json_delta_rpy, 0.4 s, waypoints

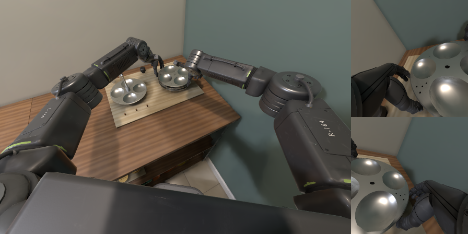R 662 -1 51, 6 16 -99, 94 -35 0, 60, tips 13 4 105, 18 76 106, 3 76 105, -10 76 102, -23 77 91. L 715 180 52, -3 -17 -99, -98 19 0, 60, tips 12 -3 105, 20 -76 106, 5 -76 105, -8 -34 55, -18 -33 50. Base. Camera 125 10 502, 55 7 -84, 13 -99 0

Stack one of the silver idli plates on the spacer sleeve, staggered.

{"right": {"position": {"x": 1.3, "y": 5.0, "z": 3.6}, "rotation": {"roll": 0.0, "pitch": -0.1, "yaw": 0.0}, "thumb": {"thumb_x": 0.2, "thumb_y": 1.1, "thumb_z": -0.1}, "index": {"index_x": -0.2, "index_y": -0.8, "index_z": 0.0}, "middle": {"middle_x": 0.0, "middle_y": -0.6, "middle_z": 0.0}, "ring": {"ring_x": 0.0, "ring_y": 0.2, "ring_z": 0.0}, "little": {"little_x": 0.1, "little_y": 0.1, "little_z": 0.3}}, "left": {"position": {"x": -1.8, "y": -4.5, "z": 3.3}, "rotation": {"roll": -0.1, "pitch": 0.1, "yaw": 0.0}, "thumb": {"thumb_x": 0.1, "thumb_y": -0.1, "thumb_z": 0.0}, "index": {"index_x": -0.1, "index_y": 0.6, "index_z": 0.3}, "middle": {"middle_x": 0.0, "middle_y": -0.2, "middle_z": 0.0}, "ring": {"ring_x": 0.0, "ring_y": -0.1, "ring_z": -0.4}, "little": {"little_x": 0.4, "little_y": -0.3, "little_z": -0.8}}, "base": {"forward": 0.0, "left": 0.1, "turn_left": 0.0}}
